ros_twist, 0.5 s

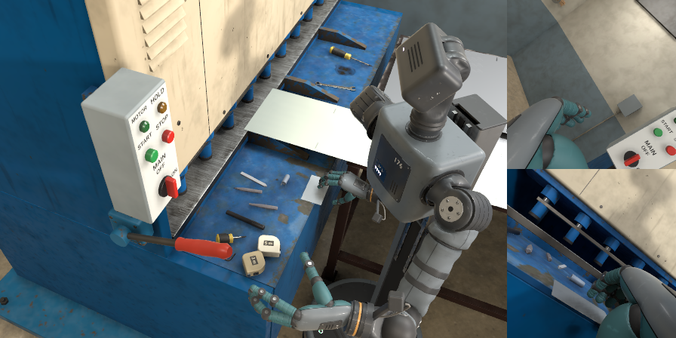R 86 -273 4, 50 -50 -70, 48 -52 71, 66, tips 15 4 125, 21 84 126, 4 85 126, -12 85 122, -28 92 108. L 487 207 454, 28 -95 10, -96 -29 1, 96, tips 15 12 123, 21 -106 124, 4 -106 125, -13 -107 122, -28 -104 102. Camera 701 614 1200, -25 -65 -72, -93 36 1

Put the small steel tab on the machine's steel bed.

right_twist: {linear: {x: 0.000, y: -0.008, z: 0.002}, angular: {x: -0.31, y: -0.24, z: -0.09}}
right_gripper: {position: 0.032}
right_thumb: {thumb_x: 0.000, thumb_y: 0.036, thumb_z: 0.000}
right_index: {index_x: 0.000, index_y: -0.022, index_z: 0.000}
right_middle: {middle_x: 0.000, middle_y: -0.023, middle_z: 0.000}
right_ring: {ring_x: 0.000, ring_y: -0.023, ring_z: 0.000}
right_little: {little_x: -0.001, little_y: -0.033, little_z: 0.000}
left_twist: {linear: {x: 0.000, y: 0.001, z: 0.000}, angular: {x: 0.00, y: 0.00, z: 0.00}}
left_gripper: {position: 0.096}
left_thumb: {thumb_x: 0.000, thumb_y: 0.000, thumb_z: 0.000}
left_index: {index_x: 0.000, index_y: 0.000, index_z: 0.000}
left_middle: {middle_x: 0.000, middle_y: 0.000, middle_z: 0.000}
left_ring: {ring_x: 0.000, ring_y: 0.000, ring_z: 0.000}
left_little: {little_x: 0.000, little_y: 0.000, little_z: 0.000}
